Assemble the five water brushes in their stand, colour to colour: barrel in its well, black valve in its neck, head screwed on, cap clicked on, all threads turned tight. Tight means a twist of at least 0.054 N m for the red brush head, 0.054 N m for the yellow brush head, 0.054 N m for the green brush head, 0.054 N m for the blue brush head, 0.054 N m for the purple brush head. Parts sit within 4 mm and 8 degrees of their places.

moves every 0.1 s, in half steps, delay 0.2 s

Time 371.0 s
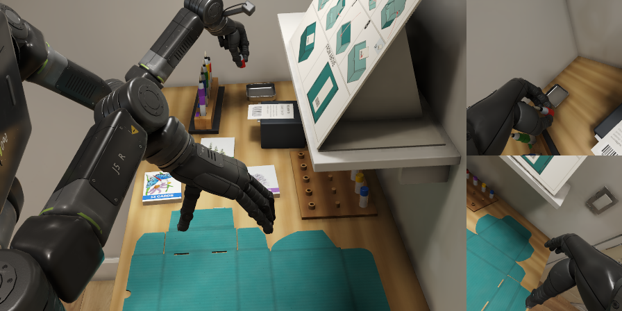C532 R494631424500600500600500509096t515488623i521606624m504606625r487607622l472604602e449593345 L500654624517599501476505403010t515467624i524441625m506442625r490459559l479459554e432649560

L467496551495462505500
L467496547497462505500
L467498545498462507500
L468498542498464507500t499496499i500502499m500503498r499499499
L469498538496464507500
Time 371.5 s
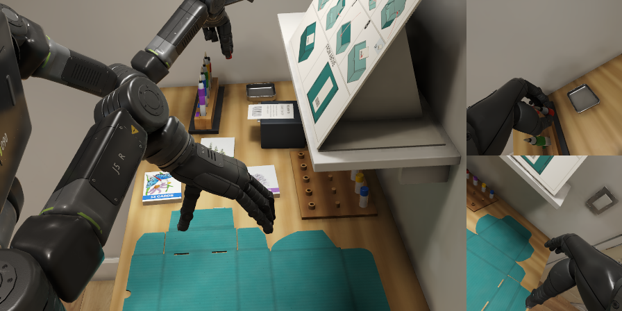C532 R494631424500600500600500509096t515488623i521606624m504606625r487607622l472604602e449593345 L492654636512599501508500400010t515467624i524441625m506442625r490459559l479459554e435643564

L469498538498464507500
L470500535498462507500
L470504535498462507500t501497500i500501500m500501500
L473508528498466507500r500500501l500500501
L474514524498470507500
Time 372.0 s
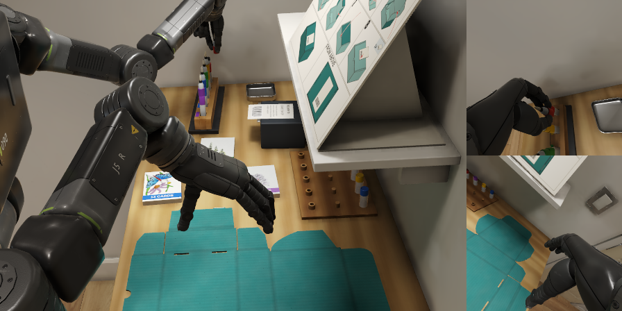C532 R494631424500600500600500509096t515488623i521606624m504606625r487607622l472604602e449593345 L484655647505600501540499409010t514467624i524441625m506442624r490458559l479459554e439633570

L482514516499478504500i499502500m500502499
L490506507
hold
hold
hold
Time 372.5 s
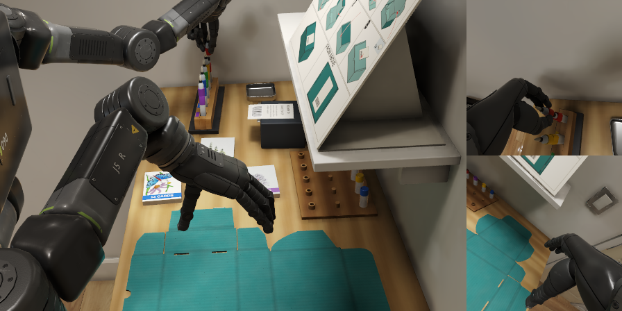C532 R494631424500600500600500509096t515488623i521606624m504606625r487607622l472604602e449593345 L478658653501600500560500420011t515467625i524441626m506442625r490458560l478459554e441624574

hold
hold
L501496496
hold
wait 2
L498498499
